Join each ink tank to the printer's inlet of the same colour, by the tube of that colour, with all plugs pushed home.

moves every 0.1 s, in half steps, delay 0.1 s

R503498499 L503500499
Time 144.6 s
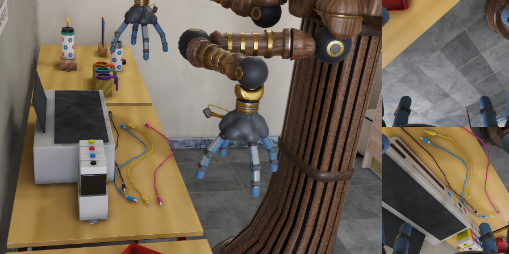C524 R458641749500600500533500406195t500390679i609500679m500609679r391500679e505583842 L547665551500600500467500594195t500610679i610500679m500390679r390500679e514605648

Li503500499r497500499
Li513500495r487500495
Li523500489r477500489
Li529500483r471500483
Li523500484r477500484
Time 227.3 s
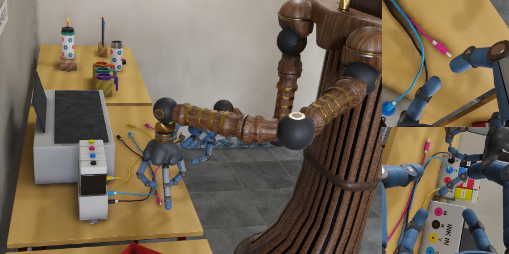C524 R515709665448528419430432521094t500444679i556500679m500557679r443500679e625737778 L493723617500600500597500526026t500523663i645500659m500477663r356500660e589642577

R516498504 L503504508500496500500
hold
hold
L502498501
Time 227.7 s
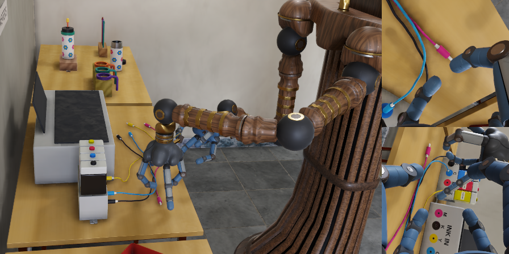C524 R516709665448528419430432521094t500444679i556500679m500557679r443500679e627737778 L493724618500600500596500527026t500523663i645500659m500477663r356500660e589643577

Rt500503500i498500500m500498500r502500500 L502500501
Rt500509500i492500500m500492500r508500500 L502508501500496500500
Rt500512500i488500500m500488500r511500500 L501520503500492500500
Rt500507500i488500500m500488500r511500500 L501540503500490500500
Rt500506500i495500500m500495500r504500500 L502556501500486500500
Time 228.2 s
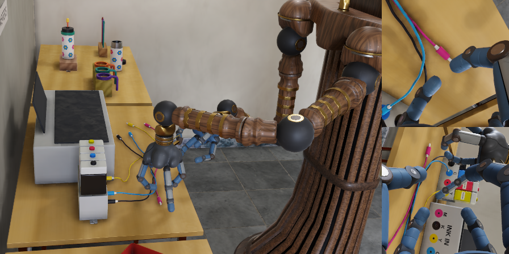C524 R516709665449528419430432521076t500453679i548500679m500549679r451500679e627737778 L493728618500600500595500531026t500523663i645500659m500477663r356500660e589647578

Ri496500500m500496500r504500500 L502556501499486502500e497530510
Rt500507498i493500498m500493498r507500498 L502544501499492502500e498520508
Rt500501500i499500500m500498500r502500500 L502528501
Rr501500500 L503516504500498500500
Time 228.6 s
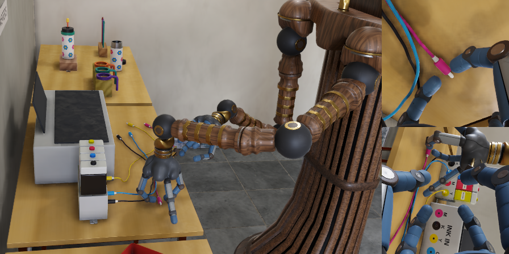C524 R516709665449528419430432521062t500459678i541500678m500541678r458500678e627737778 L494739617500600500592500538026t500523663i645500659m500477663r356500660e589652579

hold
hold
hold
Lt500496501m500504501r498500498
hold
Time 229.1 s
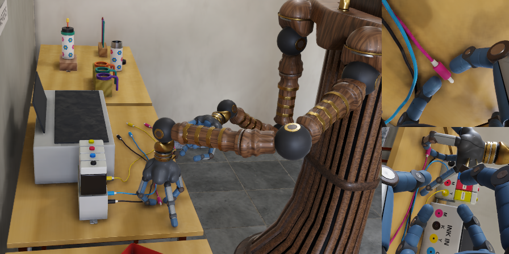C524 R516709665449528419430432521065t500458679i543500679m500542679r458500678e627737778 L494740617500600500592500539024t500521662i645500659m500478662r356500660e589652579

Lt500496501m500504501
Lt500496501m500504501
Lt500496501m500504501
Lt500496501m500504501
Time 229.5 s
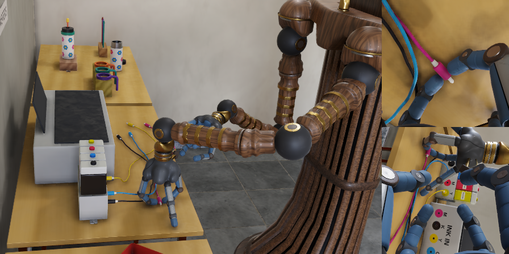C524 R516709665449528419430432521065t500458679i543500679m500542679r458500678e627737778 L494740617500600500592500539012t500515662i645500659m500484662r357500661e589652579

Lt500500501m500501500
Lt500498499i500500499m500504498r498500498
Lt500496497i497500503m500507496r501500501
Lt500494496i493500506m500509494r506500505
